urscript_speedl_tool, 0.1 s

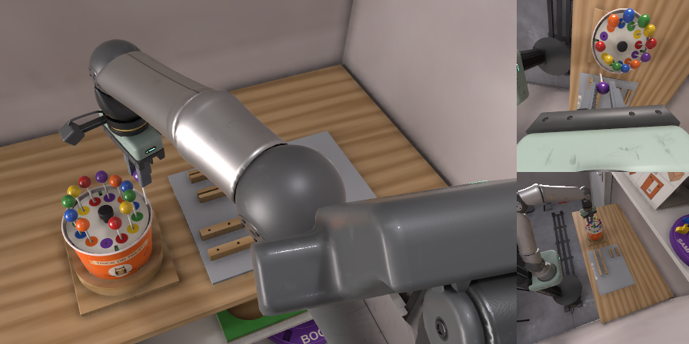R -182 652 588, -2 100 4, -65 -4 76, 22. Camera 944, 2 74 67, 100 -3 0

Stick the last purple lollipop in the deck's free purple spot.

speedl(in_tool([0.229, 0.028, -0.090, 0.00, -0.01, 0.39]), a=5)
rq_move(254)
